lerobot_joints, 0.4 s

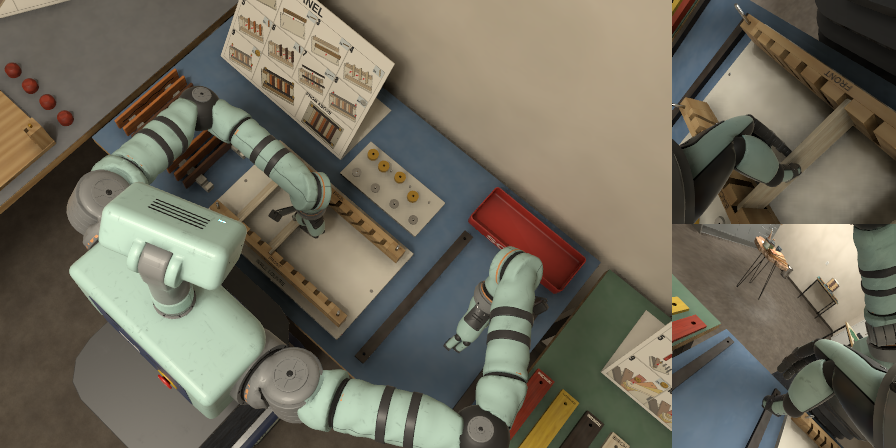R joints 91 89 -86 100 -120 149 -30, 362 -402 1048, 0 1 -100, -100 0 0, 35, tips 13 15 104, 18 63 105, 3 63 106. L joints 73 30 -74 107 103 -103 33, 358 25 873, -1 55 -83, -1 83 55, 5, tips 13 -26 104, 13 -52 106, 6 -36 57. Torso joints 260. Base. Camera 6 -306 2305, 27 18 -95, 67 -74 5
{"right_j1.pos": 90.9, "right_j2.pos": 89.1, "right_j3.pos": -86.4, "right_j4.pos": 99.9, "right_j5.pos": -119.5, "right_j6.pos": 149.0, "right_j7.pos": -30.5, "right_grip.pos": 43, "right_thumb_x.pos": 12.7, "right_thumb_y.pos": 15.5, "right_thumb_z.pos": 104.4, "right_index_x.pos": 17.5, "right_index_y.pos": 62.7, "right_index_z.pos": 104.8, "right_middle_x.pos": 3.1, "right_middle_y.pos": 63.4, "right_middle_z.pos": 105.8, "left_j1.pos": 72.8, "left_j2.pos": 29.6, "left_j3.pos": -74.0, "left_j4.pos": 106.7, "left_j5.pos": 102.9, "left_j6.pos": -102.9, "left_j7.pos": 33.3, "left_grip.pos": 7, "left_thumb_x.pos": 13.0, "left_thumb_y.pos": -26.1, "left_thumb_z.pos": 104.3, "left_index_x.pos": 12.8, "left_index_y.pos": -51.9, "left_index_z.pos": 105.8, "left_middle_x.pos": 5.7, "left_middle_y.pos": -36.3, "left_middle_z.pos": 57.4, "t1.pos": 260.0, "forward.pos": 0.0, "left.pos": 0.0, "turn_left.pos": 0.0}

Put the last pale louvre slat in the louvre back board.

{"right_j1.pos": 90.9, "right_j2.pos": 89.1, "right_j3.pos": -86.4, "right_j4.pos": 99.9, "right_j5.pos": -119.5, "right_j6.pos": 149.0, "right_j7.pos": -30.5, "right_grip.pos": 44, "right_thumb_x.pos": 12.4, "right_thumb_y.pos": 15.1, "right_thumb_z.pos": 104.5, "right_index_x.pos": 17.5, "right_index_y.pos": 62.8, "right_index_z.pos": 104.8, "right_middle_x.pos": 3.1, "right_middle_y.pos": 63.5, "right_middle_z.pos": 105.7, "left_j1.pos": 73.3, "left_j2.pos": 29.4, "left_j3.pos": -73.9, "left_j4.pos": 106.6, "left_j5.pos": 103.4, "left_j6.pos": -103.0, "left_j7.pos": 33.5, "left_grip.pos": 6, "left_thumb_x.pos": 13.0, "left_thumb_y.pos": -26.2, "left_thumb_z.pos": 104.1, "left_index_x.pos": 12.5, "left_index_y.pos": -51.7, "left_index_z.pos": 105.7, "left_middle_x.pos": 5.7, "left_middle_y.pos": -35.8, "left_middle_z.pos": 61.3, "t1.pos": 260.0, "forward.pos": 0.0, "left.pos": 0.0, "turn_left.pos": 0.0}
